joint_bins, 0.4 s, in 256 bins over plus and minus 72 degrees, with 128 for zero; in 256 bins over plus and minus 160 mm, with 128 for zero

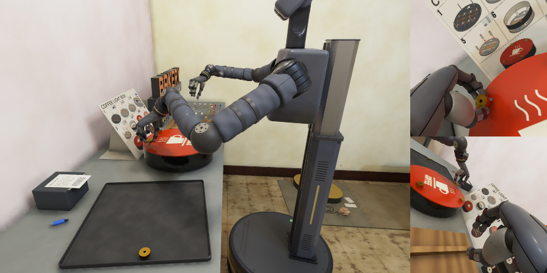R joints 53 65 -47 84 131 -66 -69, 550 -302 209, 14 41 -90, 30 85 44, 35, tips 15 22 125, 24 71 126, 6 72 125, -10 40 66, -21 39 60. L joints 54 38 -56 101 31 -84 59, 607 191 115, 2 -1 -100, -98 -18 -1, 20, tips 15 -28 124, 24 -63 125, 6 -63 125, -10 -43 56, -22 -42 51. Torso joints 651. Base. Camera 135 1036 504, 24 -90 -37, -97 -26 0

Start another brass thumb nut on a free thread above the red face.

128 128 128 128 128 128 128 93 128 128 128 128 128 128 128 128 128 128 128 128 128 128 128 129 125 127 125 126 129 128 13 128 128 128 128 128 128 128 128 127 128 128 128 128 128 128 128 128 128 128
